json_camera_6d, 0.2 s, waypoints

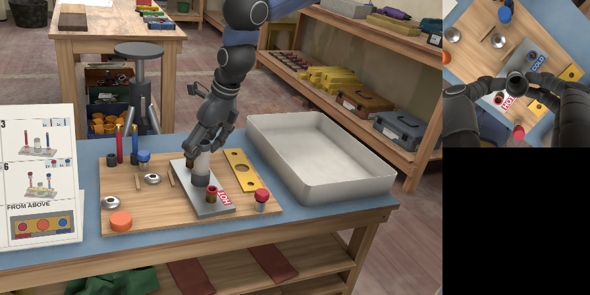R -48 8 908, -30 72 62, 55 -40 73, 29, tips 0 -28 158, 15 24 160, -15 25 161. Camera 582, 9 -86 -50
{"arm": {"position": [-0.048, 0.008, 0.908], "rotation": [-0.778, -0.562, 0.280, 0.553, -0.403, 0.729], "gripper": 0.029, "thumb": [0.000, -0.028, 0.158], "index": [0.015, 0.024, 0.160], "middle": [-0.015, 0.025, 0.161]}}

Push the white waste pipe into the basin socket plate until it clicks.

{"arm": {"position": [-0.048, 0.013, 0.911], "rotation": [-0.774, -0.571, 0.273, 0.553, -0.398, 0.732], "gripper": 0.015, "thumb": [0.000, -0.013, 0.152], "index": [0.015, 0.011, 0.155], "middle": [-0.015, 0.009, 0.152]}}
